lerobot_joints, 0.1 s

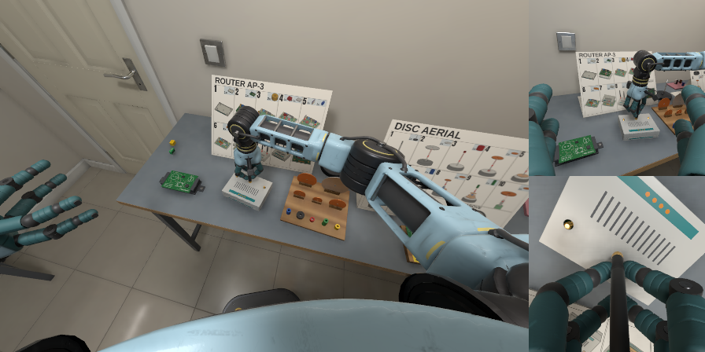R joints 68 9 -78 67 -115 87 144, 529 -14 917, 4 1 -100, -4 100 0, 5, tips 18 -9 131, 19 11 131, -19 6 130, -19 -5 130. L joints -28 16 59 140 -64 77 -134, 339 303 1181, 71 -70 -7, -70 -71 7, 112, tips 19 66 131, 19 -66 131, -19 -66 131, -19 66 131. Torso joints 768. Base. Camera 125 -9 1458, 57 -8 -81, -14 -99 0
{"right_j1.pos": 67.6, "right_j2.pos": 9.3, "right_j3.pos": -78.0, "right_j4.pos": 67.1, "right_j5.pos": -115.3, "right_j6.pos": 86.9, "right_j7.pos": 143.6, "right_grip.pos": 4, "right_thumb_x.pos": 17.9, "right_thumb_y.pos": -9.3, "right_thumb_z.pos": 130.6, "right_index_x.pos": 18.6, "right_index_y.pos": 11.5, "right_index_z.pos": 130.6, "right_middle_x.pos": -18.6, "right_middle_y.pos": 5.7, "right_middle_z.pos": 129.9, "right_ring_x.pos": -18.6, "right_ring_y.pos": -4.6, "right_ring_z.pos": 130.1, "left_j1.pos": -27.5, "left_j2.pos": 15.7, "left_j3.pos": 59.3, "left_j4.pos": 139.7, "left_j5.pos": -64.0, "left_j6.pos": 77.4, "left_j7.pos": -134.4, "left_grip.pos": 100, "left_thumb_x.pos": 18.6, "left_thumb_y.pos": 66.1, "left_thumb_z.pos": 131.0, "left_index_x.pos": 18.6, "left_index_y.pos": -66.1, "left_index_z.pos": 131.0, "left_middle_x.pos": -18.6, "left_middle_y.pos": -66.1, "left_middle_z.pos": 131.0, "left_ring_x.pos": -18.6, "left_ring_y.pos": 66.1, "left_ring_z.pos": 131.0, "t1.pos": 767.9, "forward.pos": 0.0, "left.pos": 0.0, "turn_left.pos": 0.0}

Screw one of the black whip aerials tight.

{"right_j1.pos": 67.2, "right_j2.pos": 9.7, "right_j3.pos": -78.1, "right_j4.pos": 68.8, "right_j5.pos": -115.3, "right_j6.pos": 87.4, "right_j7.pos": 145.0, "right_grip.pos": 0, "right_thumb_x.pos": 18.7, "right_thumb_y.pos": 6.7, "right_thumb_z.pos": 122.1, "right_index_x.pos": 15.6, "right_index_y.pos": -11.5, "right_index_z.pos": 118.6, "right_middle_x.pos": -18.6, "right_middle_y.pos": -14.3, "right_middle_z.pos": 117.7, "right_ring_x.pos": -18.6, "right_ring_y.pos": 16.4, "right_ring_z.pos": 116.9, "left_j1.pos": -27.5, "left_j2.pos": 15.7, "left_j3.pos": 59.3, "left_j4.pos": 139.7, "left_j5.pos": -64.0, "left_j6.pos": 77.4, "left_j7.pos": -134.5, "left_grip.pos": 100, "left_thumb_x.pos": 18.6, "left_thumb_y.pos": 66.1, "left_thumb_z.pos": 131.0, "left_index_x.pos": 18.6, "left_index_y.pos": -66.2, "left_index_z.pos": 131.0, "left_middle_x.pos": -18.6, "left_middle_y.pos": -66.2, "left_middle_z.pos": 131.0, "left_ring_x.pos": -18.6, "left_ring_y.pos": 66.2, "left_ring_z.pos": 131.0, "t1.pos": 767.8, "forward.pos": 0.0, "left.pos": 0.0, "turn_left.pos": 0.0}
